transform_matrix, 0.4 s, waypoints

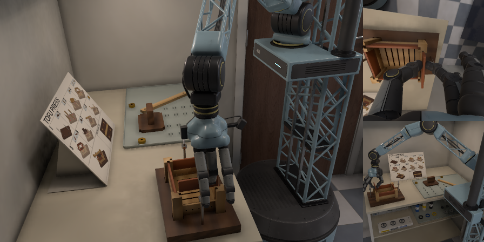R 586 634 153, 0 8 -100, 0 100 8, 1, tips 0 -13 175, 30 95 177, 0 11 177, -30 95 176. Camera 752 1290 687, -13 -87 -48, -98 18 -4
matrix: -1.000 0.003 -0.003 0.586 0.002 0.997 0.079 0.634 0.004 0.079 -0.997 0.153; gripper: 0.001; thumb: 0.000 -0.013 0.175; index: 0.030 0.095 0.177; middle: 0.000 0.011 0.177; ring: -0.030 0.095 0.176

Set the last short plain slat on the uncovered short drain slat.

matrix: -1.000 -0.007 0.009 0.587 -0.006 0.995 0.102 0.633 -0.009 0.102 -0.995 0.146; gripper: 0.000; thumb: 0.000 0.005 0.167; index: 0.030 0.094 0.177; middle: 0.000 -0.016 0.163; ring: -0.030 0.094 0.176
